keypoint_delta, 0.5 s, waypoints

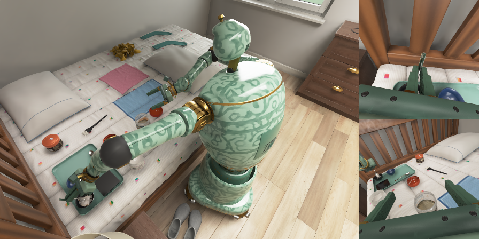R -149 712 744, -90 32 -31, -32 0 95, 110. L -453 802 231, -66 53 -53, -63 0 78, 7. Base. Camera 923, 2 76 65, 100 -2 0

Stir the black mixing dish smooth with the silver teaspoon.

R500500500 L477475480530540513522540523
